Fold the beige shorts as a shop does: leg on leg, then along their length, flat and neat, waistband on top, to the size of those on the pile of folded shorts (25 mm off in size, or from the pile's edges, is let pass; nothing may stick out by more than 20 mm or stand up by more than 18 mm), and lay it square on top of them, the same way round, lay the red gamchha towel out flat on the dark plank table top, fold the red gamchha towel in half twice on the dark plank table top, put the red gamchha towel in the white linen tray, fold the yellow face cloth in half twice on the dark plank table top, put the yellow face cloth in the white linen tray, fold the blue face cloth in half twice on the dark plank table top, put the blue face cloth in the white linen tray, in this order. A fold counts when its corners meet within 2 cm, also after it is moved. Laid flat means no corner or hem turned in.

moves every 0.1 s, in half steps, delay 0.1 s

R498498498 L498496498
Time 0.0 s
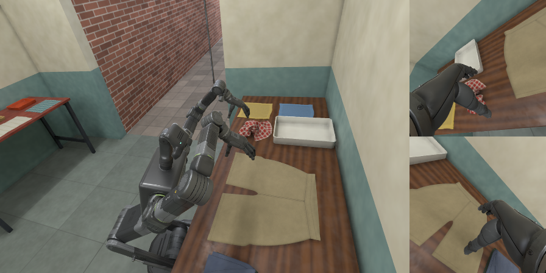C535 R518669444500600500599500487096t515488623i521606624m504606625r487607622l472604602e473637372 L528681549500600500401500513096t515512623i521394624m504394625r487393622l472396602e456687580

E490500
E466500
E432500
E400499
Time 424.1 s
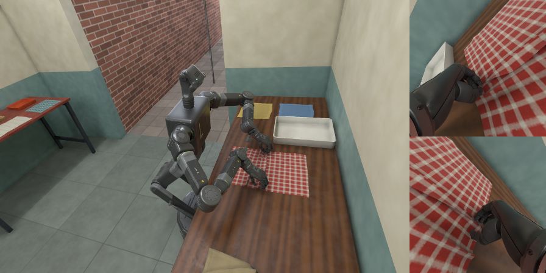C535 R543742461498600492595499467026t515526624i521568625m504567625r487568622l472570609e478694406 L567742529506600507405503532000t517455621i522441625m504443624r488445622l472444609e550686613

Ri500500501
hold
hold
Rt500498500
hold
hold
hold
hold
R497506499
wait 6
Rt500498501
hold
hold
R497504499
hold
hold
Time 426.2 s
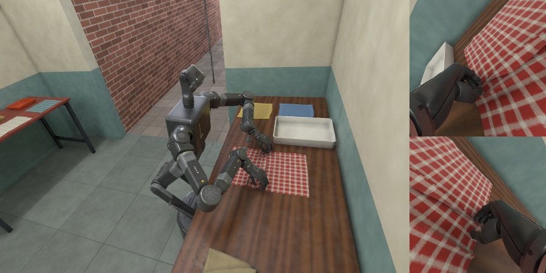C535 R543741461498600492595499467027t515526624i521568626m504567625r487568622l472570609e478694406 L567742529506600507405503532000t517456621i522441625m504443624r488445622l472444609e550686612

R497506499
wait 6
R497504499t500497500
hold
R497506499i500500499
hold
hold
hold
Ri500500501
hold
hold
hold
Rt499499500
hold
Ri500501500
hold
hold
hold
R497506499t500499501
hold
hold
hold
hold
hold
R497506499
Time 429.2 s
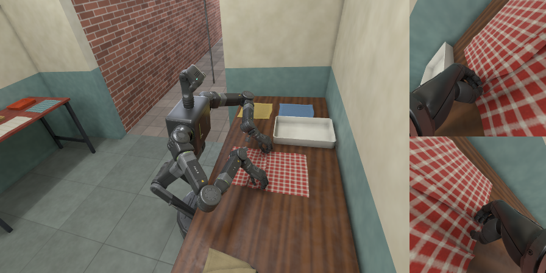C535 R543741461498600492595499467026t515526625i521568625m504567625r487568622l472570609e478694406 L567742529506600507405503532000t517456621i522441625m504443624r488445622l472444609e550686612

hold
hold
R498504501
Ri500501501
R497506499
R497506499
hold
Ri500501500
Rt500499500
hold
R497504499
hold
R497506499
hold
hold
Rt500499500
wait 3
Ri500502499
hold
hold
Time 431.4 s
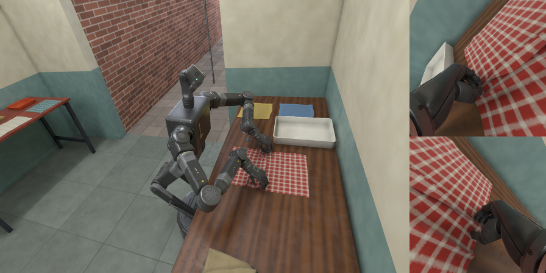C535 R543742461498600492595499468027t515526624i521568625m504567625r487568622l472570609e478695406 L567742529506600507405503532000t517456621i522441625m504443624r488445622l472444609e550686612

Ri500499500
Ri500499501
hold
Ri500499500
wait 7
Ri500499501
hold
hold
hold
hold
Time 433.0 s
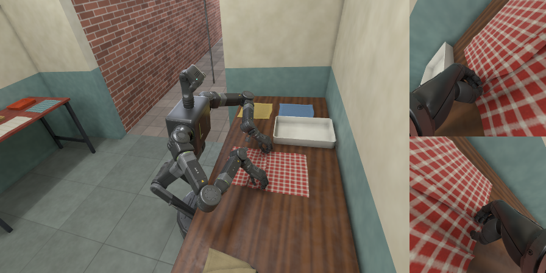C535 R543741461499600492595499467027t515526624i521567626m504567625r487568622l472570609e478695406 L567742529506600507405503532000t517456621i522441625m504443624r488445622l472444609e550686612

Ri501501500
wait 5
Ri500501499
hold
R498504501
hold
hold
R497506499
hold
R497504499i500499501
hold
hold
R497506499i499500500
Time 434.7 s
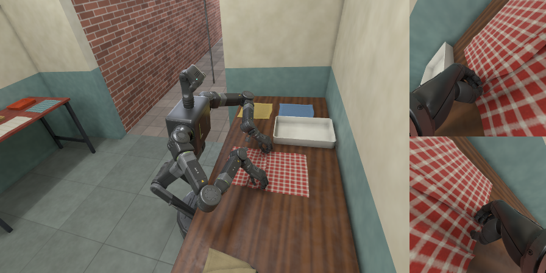C535 R543741461498600492595499467027t515526624i521567625m504567625r487568622l472570609e478695406 L567742529506600507405503532000t517456621i522441625m504443624r488445622l472444609e550686613

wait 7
Ri501501500
hold
hold
hold
R498504501t500499501
hold
hold
R497506499
hold
hold
hold
R497504499
hold
hold
R497506499t500498500
hold
hold
Rt500498500i499499500
hold
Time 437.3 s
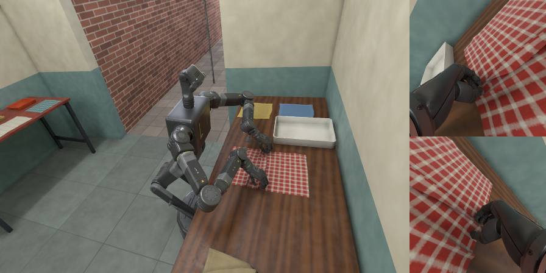C535 R543741461498600492595499467026t515526624i521568625m504567625r487568622l472570609e478695406 L567742529506600507405503532000t517456621i522441625m504443624r488445622l472444609e550686612

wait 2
R497504499t500495500i500504500m500503500r500504500l500503500
R499504498t500494500
R503504497501500502500t500493500i500506500m500504500r500504500l500503500
Rt501493500i500506500m500503500l500503500
R504504499
